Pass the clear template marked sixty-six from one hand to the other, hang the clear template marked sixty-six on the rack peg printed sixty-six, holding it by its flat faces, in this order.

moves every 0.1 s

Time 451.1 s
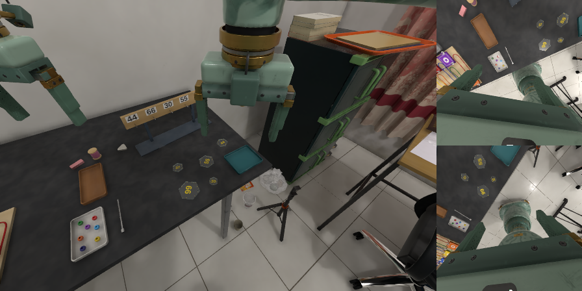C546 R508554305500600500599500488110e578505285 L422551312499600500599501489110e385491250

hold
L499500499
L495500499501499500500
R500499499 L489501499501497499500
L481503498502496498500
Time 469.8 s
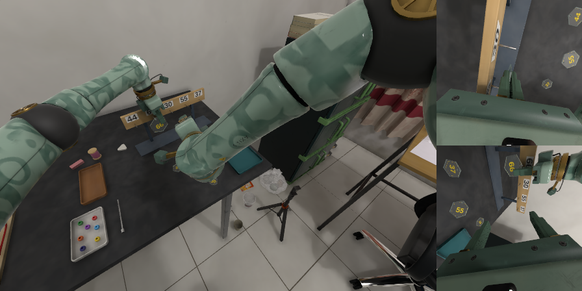C546 R479587348477543587453416528084e538509286 L440609386514598511564499423002e420554309

L497500503
L496500503
L497500503
L499500502
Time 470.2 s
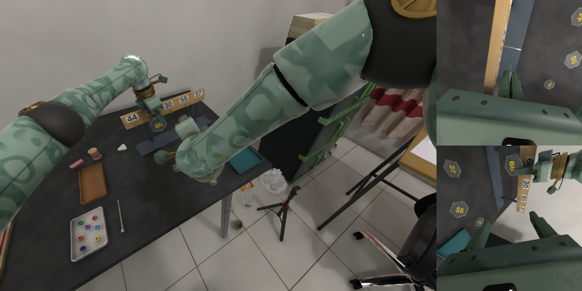C546 R479587348477543587453416528084e538509286 L439609387514598511564499423002e423553310

hold
hold
L500499499500500500510
L500499499499500500507
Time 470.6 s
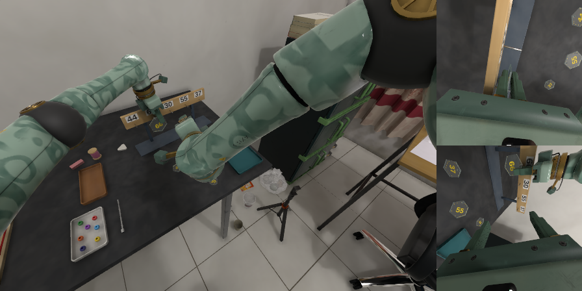C546 R479587348477543587453416528084e538509286 L439609388514598511564500423012e424553310

hold
hold
hold
L500496499
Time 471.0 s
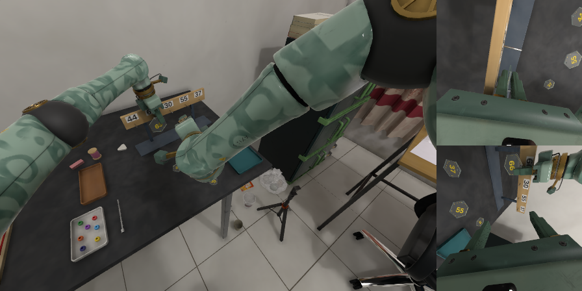C546 R479587348477543587453416528084e538509286 L439609388514599510564499423009e425553310

L499493499
L498487498
L498482498
L497478497
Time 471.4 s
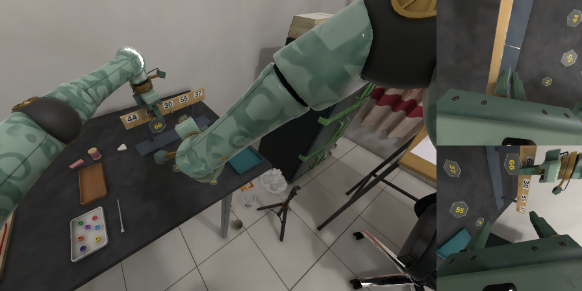C546 R479587348477543587453416528084e538509286 L438603387514599510564499423009e422551310

L497476497
L497475495
L499475493
L506479487e481493493
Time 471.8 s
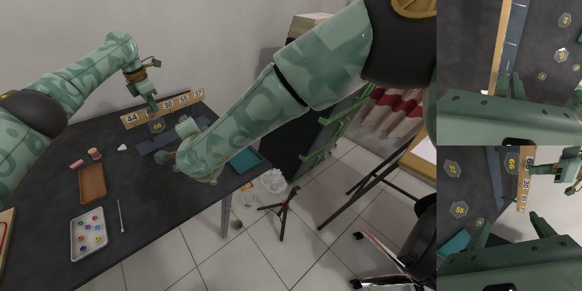C546 R479587348477543587453416528084e538509286 L438594385514598510564499423009e418547309

L512484481500500500536e476495492
L514491479
L513495481
L510498487
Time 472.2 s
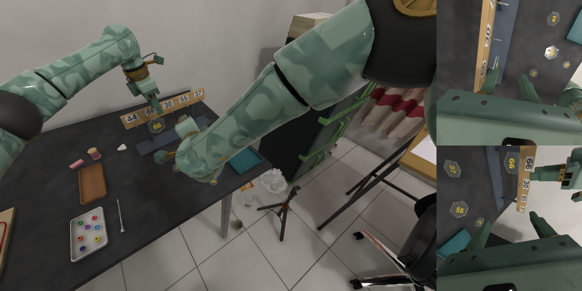C546 R479586347477543587453416528084e538509286 L444589377514598511564500423045e409546306

L505500493
L502500497
hold
hold
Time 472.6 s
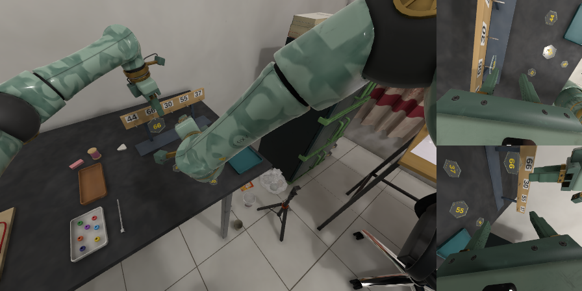C546 R479586347477543587453416528084e538509286 L444589376514599510564499423045e408546305

hold
hold
hold
hold
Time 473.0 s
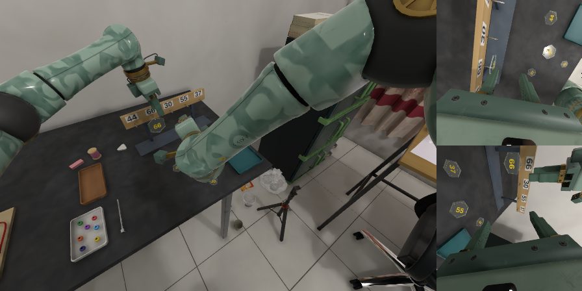C546 R479586347477543587453416528084e538509286 L444589376514599510564499423045e408546305

hold
hold
hold
hold
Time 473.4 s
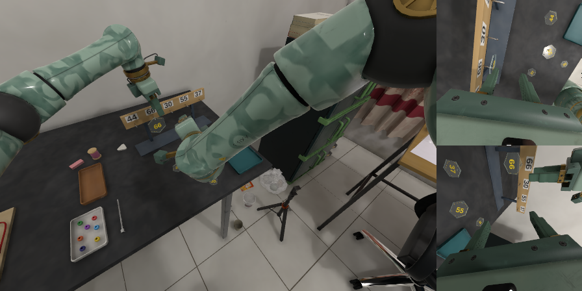C546 R479586347477543587453416528084e538509286 L444589376514599510564499423045e408546305

hold
hold
hold
hold
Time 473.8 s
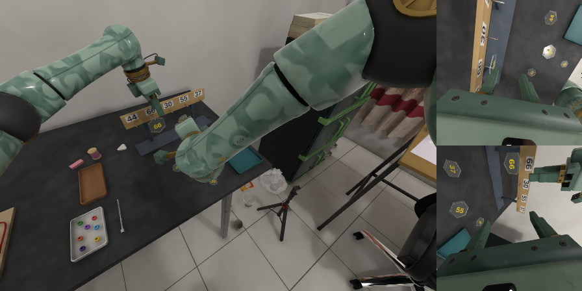C546 R479586347477543587453416528084e538509286 L444589376514599510564499423045e408546305

hold
hold
hold
hold
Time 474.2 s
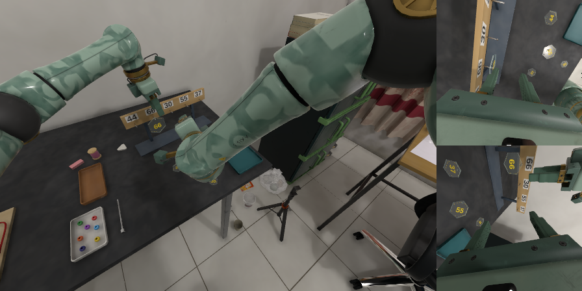C546 R479586347477543587453416528084e538509286 L444589376514599510564499423045e408546305

done
